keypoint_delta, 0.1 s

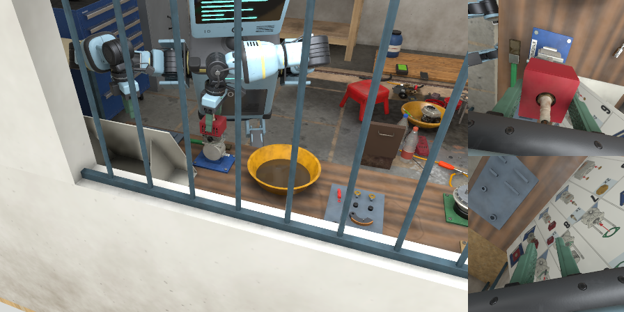R -345 620 1078, 0 100 2, 58 2 -82, 30. L -78 678 1101, -10 99 4, -34 0 -94, 63. Base. Camera 846, -1 60 80, 100 1 0

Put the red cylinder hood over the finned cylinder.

R500500499 L500513500503500509497500491 B500500500
